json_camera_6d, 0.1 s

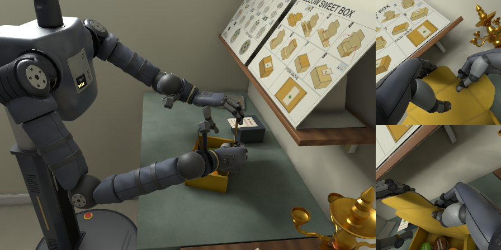R 147 63 904, 18 -22 96, 98 15 -15, 0, tips 16 40 124, 22 52 125, 4 53 124, -12 52 122, -27 51 109. L 126 0 909, 52 80 30, -80 34 49, 70, tips 15 -5 125, 21 -91 125, 4 -89 125, -13 -90 121, -27 -92 108. Base. Camera 717, 4 -85 -53
{"right": {"position": [0.147, 0.063, 0.904], "rotation": [0.108, -0.964, -0.245, 0.978, 0.148, -0.150], "gripper": 0.000, "thumb": [0.016, 0.040, 0.124], "index": [0.022, 0.052, 0.125], "middle": [0.004, 0.053, 0.124], "ring": [-0.012, 0.052, 0.122], "little": [-0.027, 0.051, 0.109]}, "left": {"position": [0.126, 0.000, 0.909], "rotation": [-0.295, 0.496, -0.816, -0.801, 0.337, 0.494], "gripper": 0.070, "thumb": [0.015, -0.005, 0.125], "index": [0.021, -0.091, 0.125], "middle": [0.004, -0.089, 0.125], "ring": [-0.013, -0.090, 0.121], "little": [-0.027, -0.092, 0.108]}, "base": [0.000, 0.000, 0.000]}

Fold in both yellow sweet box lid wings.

{"right": {"position": [0.148, 0.064, 0.904], "rotation": [0.112, -0.963, -0.246, 0.977, 0.152, -0.149], "gripper": 0.000, "thumb": [0.020, 0.075, 0.104], "index": [0.019, 0.033, 0.116], "middle": [0.005, 0.045, 0.121], "ring": [-0.012, 0.047, 0.119], "little": [-0.027, 0.050, 0.109]}, "left": {"position": [0.104, 0.007, 0.918], "rotation": [-0.295, 0.498, -0.815, -0.804, 0.331, 0.494], "gripper": 0.069, "thumb": [0.015, -0.004, 0.125], "index": [0.021, -0.088, 0.126], "middle": [0.004, -0.089, 0.125], "ring": [-0.013, -0.090, 0.121], "little": [-0.028, -0.094, 0.108]}, "base": [0.000, 0.000, 0.000]}
